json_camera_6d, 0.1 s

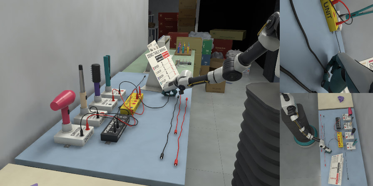R 201 21 1632, 12 59 80, -98 -8 21, 1, tips 18 34 106, 18 57 107, 7 44 70, -10 40 62, -21 40 56. Base. Camera 1379, 0 -94 -34
{"arm": {"position": [0.201, 0.021, 1.632], "rotation": [-0.185, 0.802, -0.568, -0.975, -0.078, 0.206], "gripper": 0.001, "thumb": [0.018, 0.034, 0.106], "index": [0.018, 0.057, 0.107], "middle": [0.007, 0.044, 0.070], "ring": [-0.010, 0.040, 0.062], "little": [-0.021, 0.040, 0.056]}, "base": [0.000, 0.000, 0.000]}

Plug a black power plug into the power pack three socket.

{"arm": {"position": [0.202, 0.023, 1.633], "rotation": [-0.183, 0.802, -0.569, -0.975, -0.075, 0.208], "gripper": 0.000, "thumb": [0.018, 0.040, 0.103], "index": [0.020, 0.050, 0.104], "middle": [0.007, 0.044, 0.067], "ring": [-0.010, 0.040, 0.059], "little": [-0.021, 0.040, 0.053]}, "base": [0.000, 0.000, 0.000]}
